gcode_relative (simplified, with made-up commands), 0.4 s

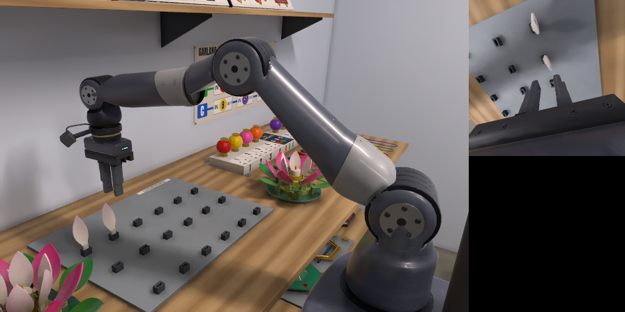R 658 126 131, -7 0 -100, 100 0 -7, 26. Base. Camera -26 664 525, 51 -79 -34, -83 -56 4

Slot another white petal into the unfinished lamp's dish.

G91 G1 X6.0 Y13.6 Z-13.6 A-0.1 B-0.1 C1.0 S26.1
